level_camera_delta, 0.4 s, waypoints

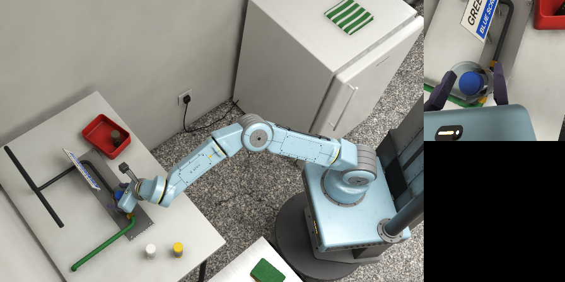R -218 1474 639, -71 62 33, 41 -1 91, 67. Base. Camera 1583, 4 87 49, 100 -5 0

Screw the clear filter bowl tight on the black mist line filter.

R486500499500449499500
